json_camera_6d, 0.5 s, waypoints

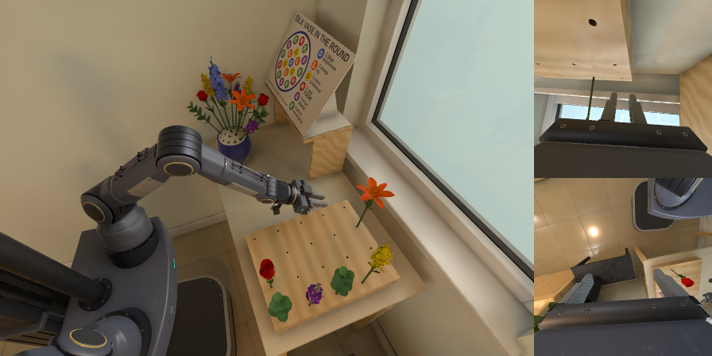R -133 343 244, 6 63 78, -20 -75 63, 110. L 195 80 877, 87 19 45, -15 -76 63, 21. Base. Camera 806, -6 -63 -77
{"right": {"position": [-0.133, 0.343, 0.244], "rotation": [-0.978, 0.191, -0.085, -0.201, -0.753, 0.626], "gripper": 0.110}, "left": {"position": [0.195, 0.080, 0.877], "rotation": [-0.460, 0.622, 0.634, -0.154, -0.759, 0.633], "gripper": 0.021}, "base": [0.000, 0.000, 0.000]}

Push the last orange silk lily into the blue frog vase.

{"right": {"position": [-0.133, 0.344, 0.244], "rotation": [-0.978, 0.190, -0.085, -0.201, -0.754, 0.626], "gripper": 0.110}, "left": {"position": [0.283, 0.146, 0.846], "rotation": [-0.446, 0.573, 0.688, -0.021, -0.774, 0.632], "gripper": 0.021}, "base": [0.000, 0.000, 0.000]}
